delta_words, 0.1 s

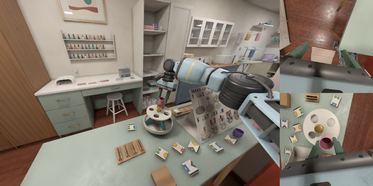R 139 296 504, -19 97 -17, -68 -1 73, 40. L -477 304 -53, -1 100 1, 93 0 37, 110. Base. Camera 473, 0 44 90, 100 0 0

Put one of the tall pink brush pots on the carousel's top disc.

R down 3 close 3 L right 0 B500500500
